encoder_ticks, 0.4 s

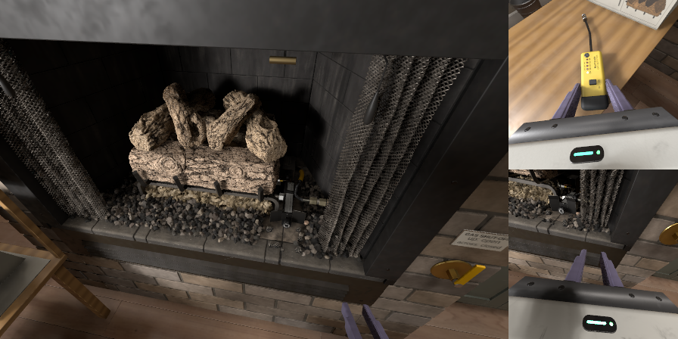R joints -30 34 -33 127 -47 -47 -110, 368 -199 592, 87 0 -50, 0 -100 0, 34. L joints -40 19 72 59 86 -46 -64, 6 757 485, 49 45 -75, 69 -73 2, 60. Torso joints 189. Base. Head 6 40. Camera 155 8 1168, 76 7 -64, 10 -100 0
1703,2430,1675,3488,1508,1509,795,34,1598,2269,2871,2724,3027,1528,1319,60,189,0,0,2048,2111,2504

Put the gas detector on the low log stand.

1703,2430,1675,3488,1508,1509,795,34,1599,2270,2871,2724,3027,1528,1319,92,189,0,0,2048,2111,2503
